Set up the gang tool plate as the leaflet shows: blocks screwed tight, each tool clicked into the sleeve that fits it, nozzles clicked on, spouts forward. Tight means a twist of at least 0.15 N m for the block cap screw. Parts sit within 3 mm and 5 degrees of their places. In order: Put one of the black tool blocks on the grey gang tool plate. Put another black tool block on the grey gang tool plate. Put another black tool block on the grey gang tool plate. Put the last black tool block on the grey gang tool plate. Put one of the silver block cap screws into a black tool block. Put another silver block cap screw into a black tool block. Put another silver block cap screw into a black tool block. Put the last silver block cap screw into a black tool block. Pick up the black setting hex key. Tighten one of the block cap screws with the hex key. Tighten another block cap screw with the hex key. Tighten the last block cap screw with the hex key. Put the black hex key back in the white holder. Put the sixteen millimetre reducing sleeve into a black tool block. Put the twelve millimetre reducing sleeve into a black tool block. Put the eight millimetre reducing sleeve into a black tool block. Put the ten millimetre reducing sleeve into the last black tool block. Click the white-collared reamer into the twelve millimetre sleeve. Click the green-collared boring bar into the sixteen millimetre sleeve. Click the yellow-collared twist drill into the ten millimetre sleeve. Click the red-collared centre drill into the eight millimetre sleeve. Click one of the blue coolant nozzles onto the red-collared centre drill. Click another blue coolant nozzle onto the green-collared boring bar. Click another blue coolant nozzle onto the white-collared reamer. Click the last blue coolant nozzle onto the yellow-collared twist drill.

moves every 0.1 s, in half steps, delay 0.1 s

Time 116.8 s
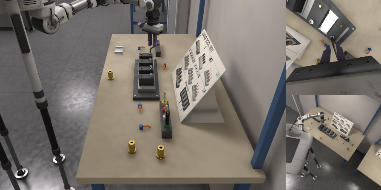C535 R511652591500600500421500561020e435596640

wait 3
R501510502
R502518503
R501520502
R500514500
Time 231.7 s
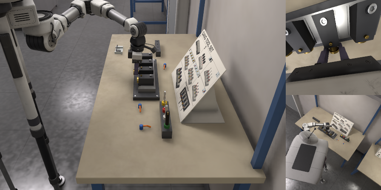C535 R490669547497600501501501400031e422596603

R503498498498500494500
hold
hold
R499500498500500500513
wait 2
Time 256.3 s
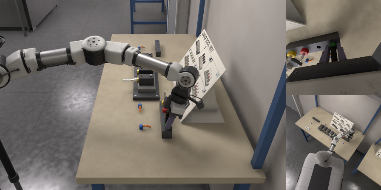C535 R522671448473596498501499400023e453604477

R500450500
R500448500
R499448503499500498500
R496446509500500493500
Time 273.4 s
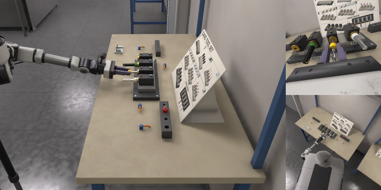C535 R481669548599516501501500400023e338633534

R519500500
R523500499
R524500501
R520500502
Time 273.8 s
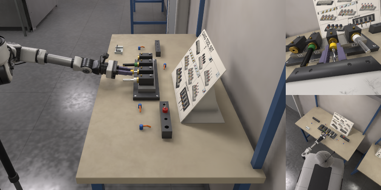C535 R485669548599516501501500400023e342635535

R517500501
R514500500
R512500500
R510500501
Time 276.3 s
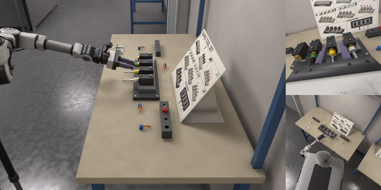C535 R488654539592539500501499400040e349604539

R552472403499500562500e632356487
R553478400499500562500e636432487
R553480400499500562500e646472483
R554484402498500563500e660490472
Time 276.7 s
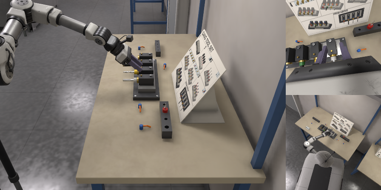C535 R499648518565576501501500400040e379584536

R555488401498500563500e672488450
R554494399500500564500e676488426
R554496402501500561500
R552504407500500557500
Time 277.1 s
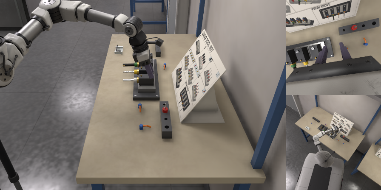C535 R511645496522597499501499400040e417582521

R550510414501500554500
R539520428500500548500
R530530443500500540500
R519530467501500528500
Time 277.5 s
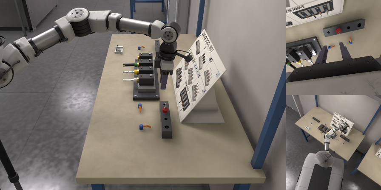C535 R520649478484599499501499400040e444592494

R508526486501500516500
R502514499503498508500
R500506500
hold
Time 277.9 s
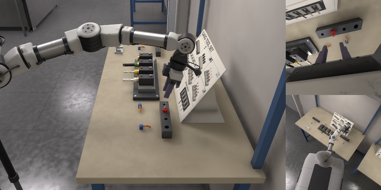C535 R522653474472596499502500400040e449596486

hold
hold
R501514497497502499500
R500532493
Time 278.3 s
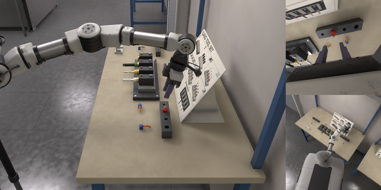C535 R522654474473596499501499400040e449597486

R501550494
R501562497499500498500
R499564498
R500560500
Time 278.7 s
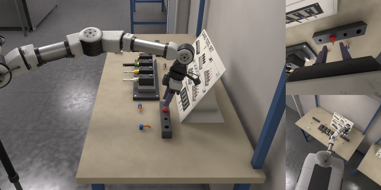C535 R522667473473596498501499400040e449602488

R500546500
R500530500
R500514500
hold
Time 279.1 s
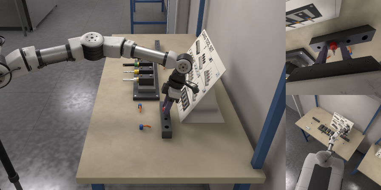C535 R522674473473596498501499400040e449606488

hold
R500498500500500500460
hold
R500500500
hold
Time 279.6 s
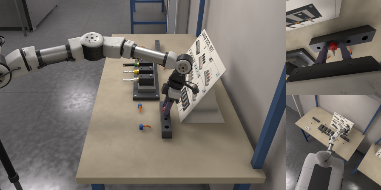C535 R522674473473596498501499400027e449606488

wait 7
R500502500
hold
hold
R500488500
R500474500
R500460500e501474497
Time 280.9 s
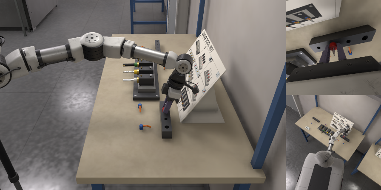C535 R522672473473596498501499400023e449605488

R500454500
R500452500
R499452503
R497448507500500493500
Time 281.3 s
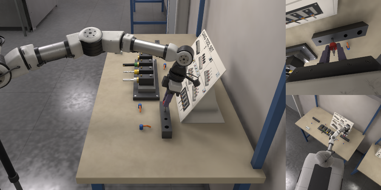C535 R522662473473596498501499400023e448599488

R494444516501500483500
R479450544500500469500
R464458570500500460500
R453470587499500453500
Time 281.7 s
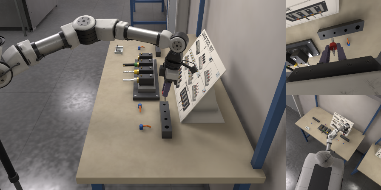C535 R519652480490600499501499400023e434587506

R449482592498500452500
R447492595499500451500e352500606
R448498597499500451500e348522592
R449502599499500451500e348528573
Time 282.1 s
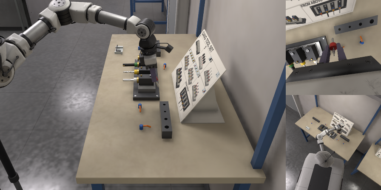C535 R508648501527596499500499400023e402584530

R449504599499500451500e348536556
R451506598499500451500e352552542
R451508598501500450500
R451508598501500450500
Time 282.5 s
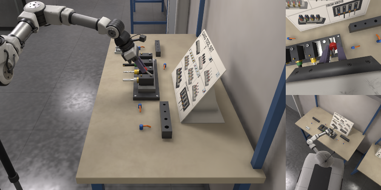C535 R497649523561579499500499400023e369595540

R451508598499500451500
R452512599499500451500
R454514598502500451500
R456516594502498454500
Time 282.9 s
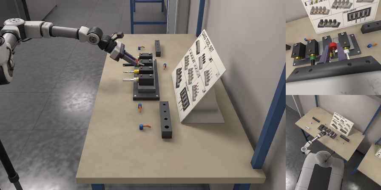C535 R487651545586551499500499400023e344618538

R458516591500498460500
R459522592501500471500
R458530598
R463538599502500496500
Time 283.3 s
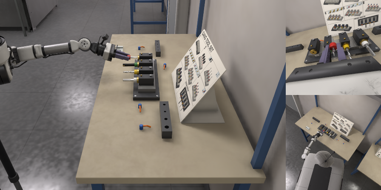C535 R477656566596528500500499400023e338647529

R472542594
R487546580
R504544559
R515534535
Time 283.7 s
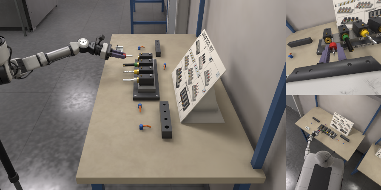C535 R472665585596527500500499400023e347654528

R518522517
R510510505
R504502500
R500500500
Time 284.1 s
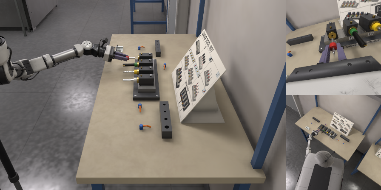C535 R475670588596527500500500400023e350655529

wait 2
R507498500
R516496499
R516498499501502497500
R512498500
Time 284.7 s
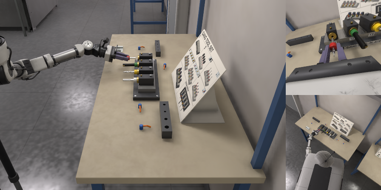C535 R477669588596527500500500400023e353655529

R509500499
R509500499
R509500499
R507500500
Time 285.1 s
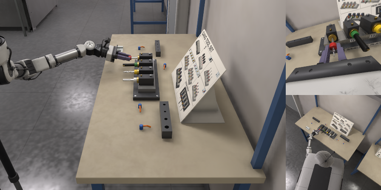C535 R479669588596526499499500400023e354655530

R506500501
hold
hold
hold
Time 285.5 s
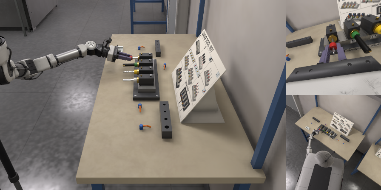C535 R480669588596526499499500400023e355655530

R504500500
R512500500
R520500502
R523500502
R522500500500498500500
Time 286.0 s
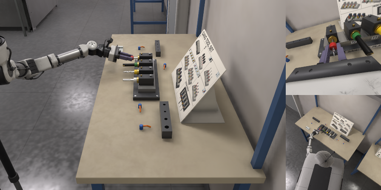C535 R484669588596526499499500400023e358654530

R520500502
R519500500
R515500502
R510500501
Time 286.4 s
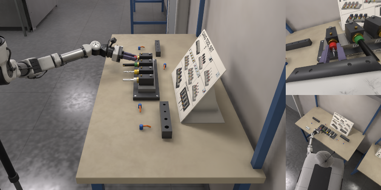C535 R488669588596526500500500400023e361653531

R508500502
R508500502
R511500502
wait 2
R507502503500500500517
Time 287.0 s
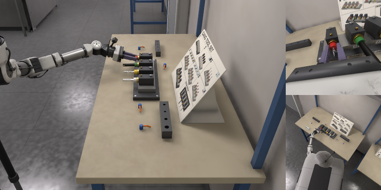C535 R488669588596527500500500400023e362653531

R504502502
hold
hold
hold
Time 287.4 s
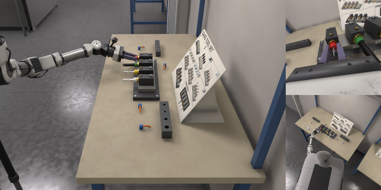C535 R488669588596527499499500400028e362653531

R502500499
hold
hold
hold
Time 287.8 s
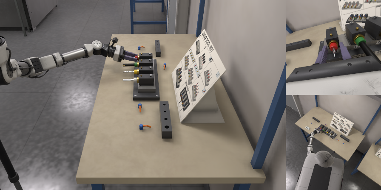C535 R489669588596527500500500400040e362653531

hold
R494490499
R490478499
R486460500
R486446500
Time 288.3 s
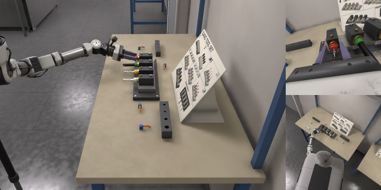C535 R487666588596527500500500400040e359651532

R491444501
R497452499
R500466500
R500478500
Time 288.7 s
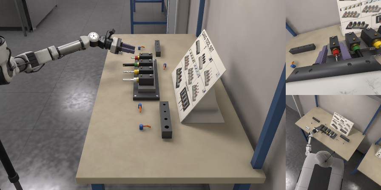C535 R486655588596527500500500400040e357645534

hold
hold
R500500500
hold
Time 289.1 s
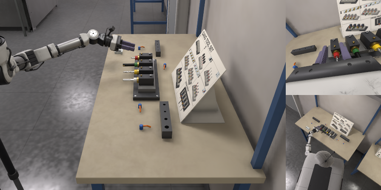C535 R486653588596527500500500400040e357645535

hold
B501503500
B503507500
B506512500
B508517500
B510522500
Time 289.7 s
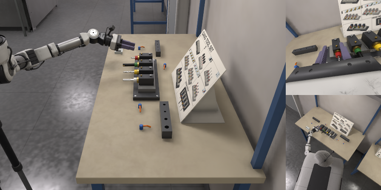C535 R486653592596527500500500400040e357645540

B512527501
B514530501
B516533501
B517536500
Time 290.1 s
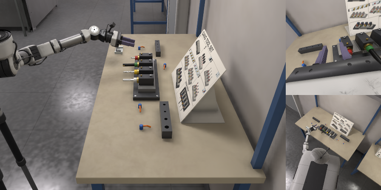C535 R485653606596527500500500400040e356645554

B518539500
B518541501
B519542501
B520542501
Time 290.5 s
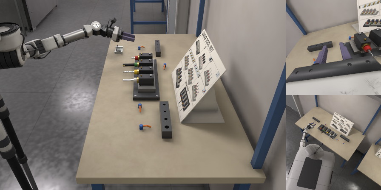C535 R484653625596527500500500400040e356645574

B520542500
B519541500
B518540501
B518539501
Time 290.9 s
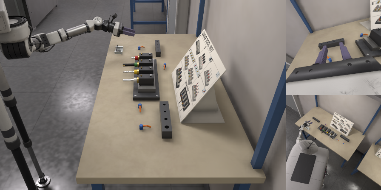C535 R484653646596527500500500400040e355645594

B517537501
B515533500
B514530500
B512526500
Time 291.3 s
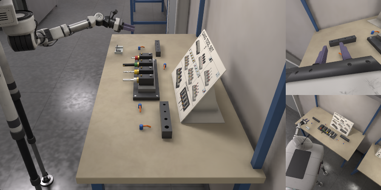C535 R483653663596527500500499400040e355645611

B510522501
B508517501
B506512500
B504507500
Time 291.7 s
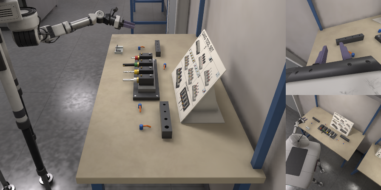C535 R483653674596527500500500400040e355645619

hold
hold
hold
hold
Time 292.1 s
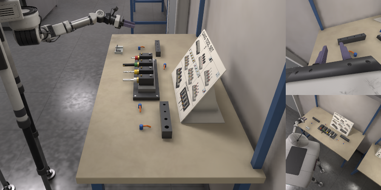C535 R483653675596527500500500400040e355645620

hold
R502504496497498507496
R506510487492498517500
R511518476487496532500
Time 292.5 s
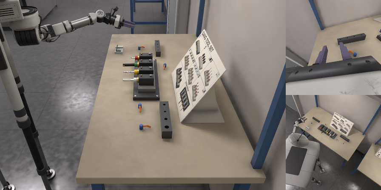C535 R484653674595530501501498400040e354641622

R515526467481492545500
R515532460479488553500
R514536458478486559500
R512536459479482561500
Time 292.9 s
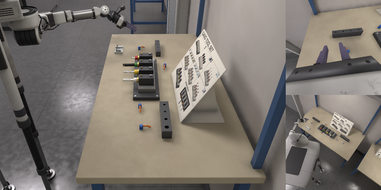C535 R487659666580561500511486402036e361617627

R510536463482480561500
R508536464486478561500
R508534464488476560500
R506534465489476557500
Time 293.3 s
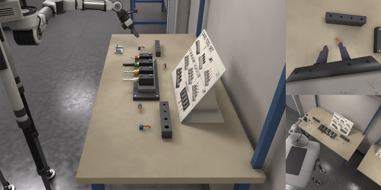C535 R489667658545589500533484407036e382601625

R504534469491478553500
R500532478496482545500
R500526488499486536500
R498520494501490523500
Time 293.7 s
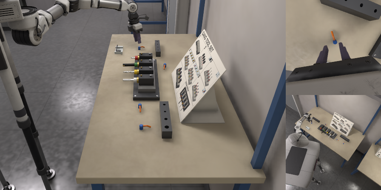C535 R489674652509600500551495414036e403601618

R498512497500494514500
R497506499
R499502498501500502500
hold
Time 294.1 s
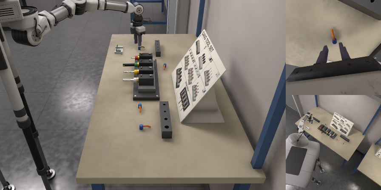C535 R489676651500600500555500416036e407602616

hold
hold
R507508500
R512516500
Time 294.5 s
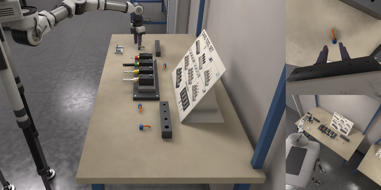C535 R490677651500600500555500416036e408602616

R512526500
R509530499
R504526500500498500500
R500516500
